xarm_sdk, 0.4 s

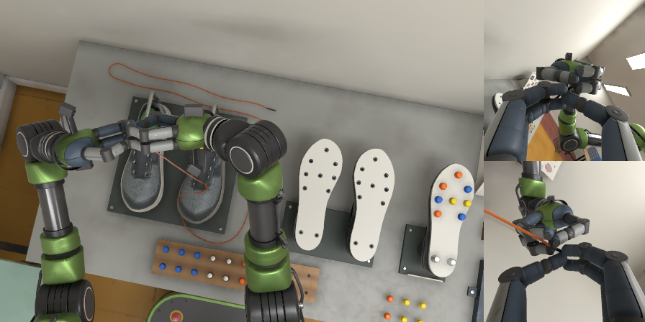R 624 174 536, -18 98 -2, -57 -8 82, 0, tips 0 -5 129, 12 5 131, -12 4 130. L 615 159 512, 29 -94 19, -58 -1 82, 0, tips 0 4 129, 12 -5 132, -12 -3 131. Base. Camera 489 -66 1452, 13 4 -99, 19 -98 -1
right.set_servo_cartesian([623.7, 174.0, 535.7, 91.7, 35.2, -168.9])
right.set_gripper_position(0)
right.move_thumb(0.0, -4.9, 128.5)
right.move_index(11.5, 5.1, 131.1)
right.move_middle(-11.5, 4.1, 130.4)
left.set_servo_cartesian([614.6, 158.6, 511.6, 76.7, -33.1, 24.8])
left.set_gripper_position(0)
left.move_thumb(0.0, 4.3, 129.4)
left.move_index(11.5, -4.7, 132.0)
left.move_middle(-11.5, -3.5, 131.2)
base.move(0.0, 0.0, 0.0)

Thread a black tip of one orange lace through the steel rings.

right.set_servo_cartesian([623.5, 174.2, 535.7, 91.7, 35.2, -168.9])
right.move_thumb(0.0, -4.3, 128.3)
right.move_index(11.5, 3.0, 129.7)
right.move_middle(-11.5, 3.3, 130.2)
left.set_servo_cartesian([614.6, 158.3, 511.6, 76.7, -33.0, 24.8])
left.move_thumb(0.0, 2.1, 128.2)
left.move_index(11.5, -1.0, 129.5)
left.move_middle(-11.5, -0.3, 129.5)
base.move(-0.1, 0.0, 0.0)
